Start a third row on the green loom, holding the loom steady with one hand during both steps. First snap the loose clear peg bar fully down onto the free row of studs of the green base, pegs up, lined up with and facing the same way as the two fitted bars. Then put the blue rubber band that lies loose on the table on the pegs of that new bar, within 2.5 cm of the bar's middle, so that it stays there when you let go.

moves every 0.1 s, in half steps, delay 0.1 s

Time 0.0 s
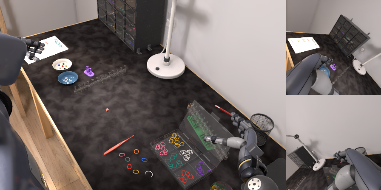C543 R564657384442532575576488563096t515488623i521606624m504606625r487607622l472604602e520682284 L414656466591542503512481403096t515512623i521394624m504394625r487393622l472396602e373692387

hold
Lm500502500
Li498500500m500519499r500511501l500502501
Li496500500m500544485r500542494l502524507
Li495500500m502555462r502563467l506554496
Lm502540457r503550448l507561468
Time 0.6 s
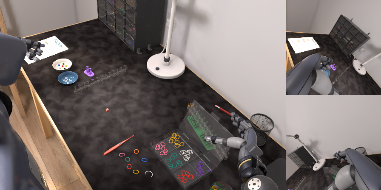C543 R564657384442532575576488563096t515488623i521606624m504606625r487607622l472604602e520682284 L414656466591542503512481403086t515512623i518395624m504428617r487423620l473411608e373692387

Li498500500m502517469l505538455
Ll501511465
Lm500501494l500500486
Lm500500496r500500495l501500495
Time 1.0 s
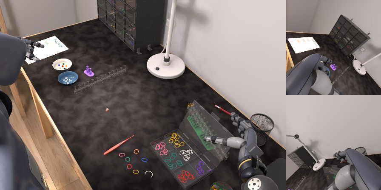C543 R564657384442532575576488563096t515488623i521606624m504606625r487607622l472604602e520682284 L414656466591542503512481403072t515512623i515395624m506456578r490460571l478462564e373692387

Rm500498500 Ll501499497
Ri498500500m500481499r500489501l500498501 Lr500500498l501500498
Ri496500500m500456485r500458494l502476507 Lr500500499l500499499
Ri495500500m502445462r502437467l506446496
